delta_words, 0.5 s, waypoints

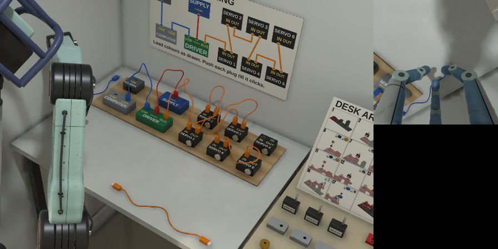R -310 1074 1330, 9 100 -3, -96 10 27, 27, tips 0 -22 147, 18 11 146, -19 11 147. Base. Camera 1152, 3 64 77, 100 -5 0

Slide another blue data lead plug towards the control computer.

R right 3 up 6 away 2 cw 34t500500500i500500500m500500500 B500500500
